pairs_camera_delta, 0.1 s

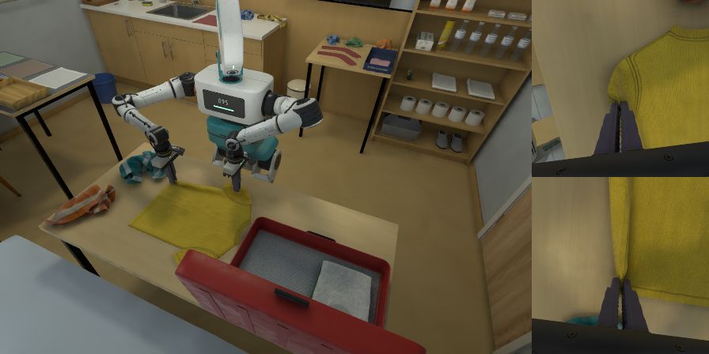R -430 15 1341, -1 70 71, -40 65 -65, 6. L -127 49 1277, -3 73 69, -40 62 -67, 4. Base. Camera 968, 3 -73 -69

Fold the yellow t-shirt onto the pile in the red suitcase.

R: position x=-3 y=+0 z=-8 rotation rx=+1.9 ry=+0.4 rz=-0.4 grip=+1 | L: position x=-6 y=-4 z=-24 rotation rx=-0.1 ry=+0.1 rz=+0.0 grip=-4 | base forward=+0 left=+0 turn_left=+0.0
